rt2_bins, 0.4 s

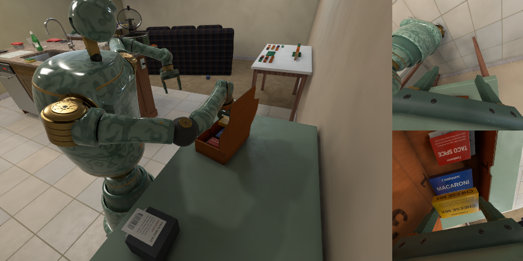R 574 106 115, 21 26 -94, -79 61 0, 90. L 260 466 133, 17 -31 -94, 88 47 0, 86. Base. Camera 440 -650 638, -3 80 -60, 100 1 -5

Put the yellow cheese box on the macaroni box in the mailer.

0 128 128 111 128 128 128 54 128 128 128 128 128 128 55 128 128 128
